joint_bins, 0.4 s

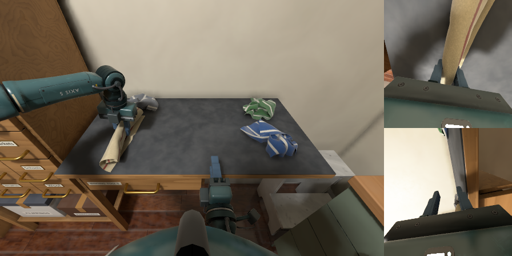R joints 4 25 -67 127 -71 -73 164, 381 -65 899, 100 0 -1, -1 0 -100, 41. L joints 92 40 -99 81 -92 87 -139, 538 259 888, 0 12 -99, -1 -99 -12, 24. Torso joints 356. Base. Head 0 42. Camera 113 0 1290, 74 0 -67, 0 -100 0

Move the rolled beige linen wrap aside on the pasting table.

128 128 128 128 128 128 128 94 129 149 126 128 123 128 107 51 128 128 128 128 128 128
